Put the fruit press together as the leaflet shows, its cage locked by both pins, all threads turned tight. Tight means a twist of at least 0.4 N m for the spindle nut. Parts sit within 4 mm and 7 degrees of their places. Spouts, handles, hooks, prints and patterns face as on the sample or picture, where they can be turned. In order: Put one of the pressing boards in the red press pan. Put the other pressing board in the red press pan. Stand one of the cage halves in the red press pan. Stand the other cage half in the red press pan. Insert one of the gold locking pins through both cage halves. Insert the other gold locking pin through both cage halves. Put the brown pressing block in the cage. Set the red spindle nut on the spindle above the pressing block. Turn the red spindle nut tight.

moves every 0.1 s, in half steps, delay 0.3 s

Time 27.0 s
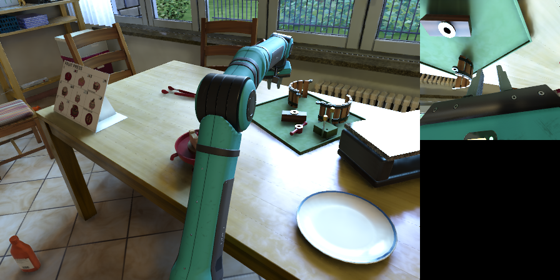C532 R566628552504588547400504502029

R577512586514512503500
R562516569513510502500
R541518547
R522516527504504500500
hold
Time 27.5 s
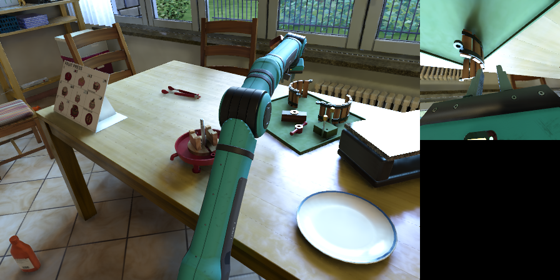C532 R585630574508583555401501512029

hold
hold
R500518496503500499500
R500538496503502499500
R499546497
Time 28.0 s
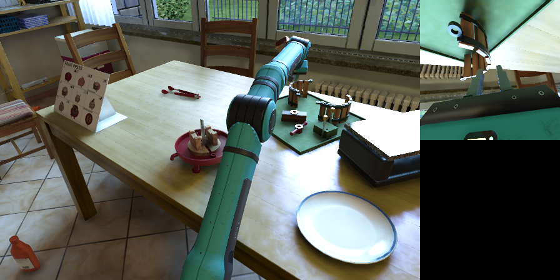C532 R591634581509581558401500515029

R499538497
R499522497
hold
hold
R499494497500500500471
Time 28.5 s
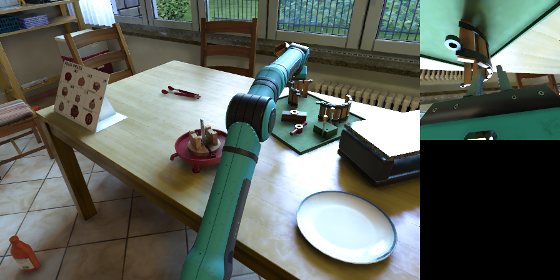C532 R591641581510581558401500516029

R499496497
hold
hold
hold
hold
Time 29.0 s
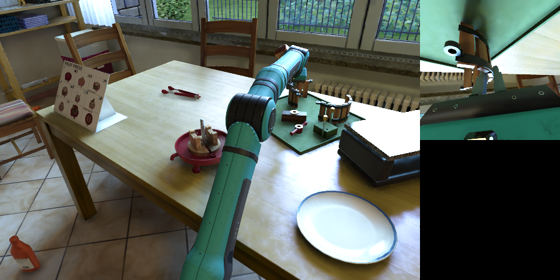C532 R591642581510581558401500516009

R499470497
R495442496
R489406486498506504500
R476388473495512506500
R462398455491524509500
R447424441488532512500
R437458432486540514500
